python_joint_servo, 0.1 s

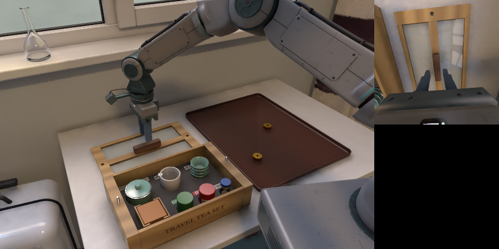R joints -31 63 25 67 -27 55 -53, 525 453 70, 0 0 -100, 93 37 0, 32. Torso joints 532. Base. Camera -236 413 594, 83 -10 -55, -12 -99 -1
arm.servo_j([-0.546, 1.096, 0.433, 1.178, -0.470, 0.964, -0.918])
arm.gripper.move(0.032)
torso.move(0.532)
base.move(0.000, 0.000, 0.000)

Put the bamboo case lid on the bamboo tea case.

arm.servo_j([-0.551, 1.112, 0.426, 1.174, -0.475, 0.947, -0.914])
